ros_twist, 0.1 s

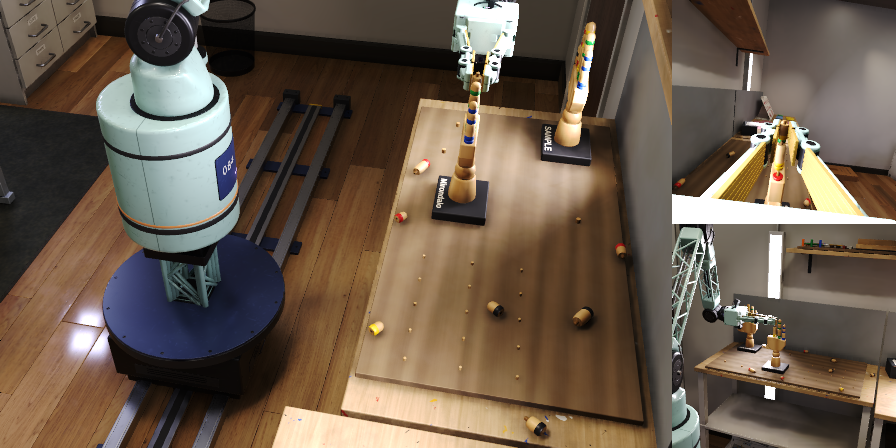R 683 -160 273, 0 -100 0, -100 0 0, 16. Base. Camera 689 -1370 917, -16 75 -64, 98 21 0

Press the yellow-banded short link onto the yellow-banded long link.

twist: {linear: {x: 0.000, y: 0.000, z: -0.009}, angular: {x: 0.00, y: 0.00, z: 0.00}}
gripper: {position: 0.000}
cmd_vel: {linear: {x: 0.000, y: 0.000}, angular: {z: 0.00}}
